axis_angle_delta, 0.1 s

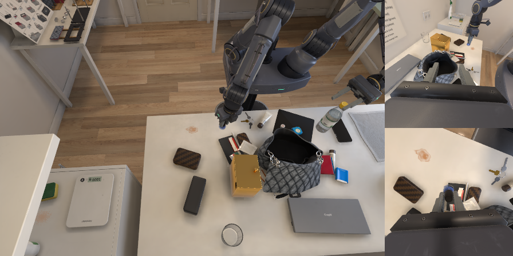R 425 -297 906, -4 -10 -99, -42 90 -7, 21. L 446 158 1062, 31 -86 -42, -94 -34 1, 50. Base. Camera 962 -458 1746, -52 1 -85, 4 100 -1

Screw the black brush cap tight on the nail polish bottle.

right position: -0.1 3.2 2.3; rotation: -0.08 0.03 1.00 26.1; gripper: 0.0
left position: 0.0 0.0 0.0
base: 0.0 0.0 0.0
